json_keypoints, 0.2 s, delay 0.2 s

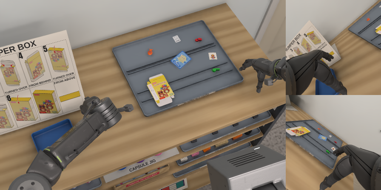R 429 -432 136, 5 14 -99, 99 -10 4, 81, tips 13 -11 103, 20 89 104, 5 90 105, -9 34 56, -18 32 50. L 560 93 135, 0 0 -100, -100 0 0, 81, tips 13 11 103, 20 -89 104, 5 -90 105, -8 -34 56, -18 -33 50. Base. Camera 12 292 1182, 44 -30 -85, -51 -86 3
{"right": {"points": [422.8, -449.2, 254.2, 378.8, -427.4, 133.7, 478.9, -437.1, 137.4], "thumb": [12.6, -10.6, 103.2], "index": [19.8, 88.9, 104.3], "middle": [5.2, 89.6, 105.3], "ring": [-8.6, 33.9, 55.6], "little": [-18.1, 32.5, 49.9]}, "left": {"points": [560.5, 93.2, 254.6, 510.0, 93.4, 134.7, 610.6, 93.4, 134.5], "thumb": [12.7, 10.6, 103.2], "index": [19.8, -89.0, 104.3], "middle": [5.3, -89.6, 105.2], "ring": [-8.5, -33.7, 55.8], "little": [-18.1, -33.2, 49.9]}, "base": [0.0, 0.0, 0.000]}

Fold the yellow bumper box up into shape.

{"right": {"points": [500.4, -413.8, 202.0, 442.8, -384.7, 89.0, 540.0, -358.9, 90.9], "thumb": [12.5, -10.3, 103.3], "index": [19.9, 89.0, 104.3], "middle": [5.3, 89.6, 105.3], "ring": [-8.7, 33.9, 56.1], "little": [-17.9, 32.5, 49.7]}, "left": {"points": [560.8, 93.4, 254.1, 510.3, 93.5, 134.2, 610.9, 93.5, 134.0], "thumb": [12.7, 10.3, 103.3], "index": [19.9, -89.0, 104.3], "middle": [5.4, -89.6, 105.2], "ring": [-8.5, -33.9, 55.7], "little": [-17.9, -33.2, 49.9]}}
